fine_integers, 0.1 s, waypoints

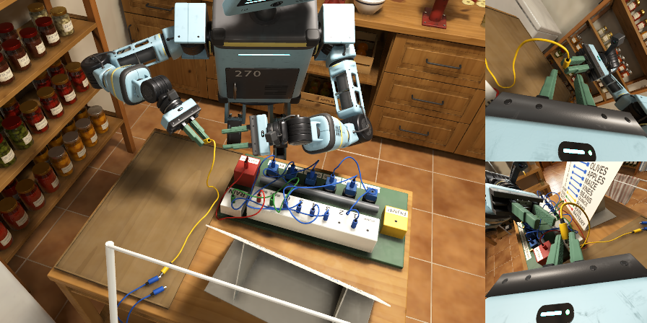R 488 -186 228, 61 68 -42, 74 -67 0, 13. L 494 -116 237, -1 -99 -17, -79 -9 61, 34. Base. Camera 1311 -75 1023, -68 0 -73, 0 100 1
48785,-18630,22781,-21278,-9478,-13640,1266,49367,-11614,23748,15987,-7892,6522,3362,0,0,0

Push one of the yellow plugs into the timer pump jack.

48835,-18593,22775,-21273,-9479,-13644,0,49963,-13653,24248,15983,-7898,6519,3362,-27,-49,-5
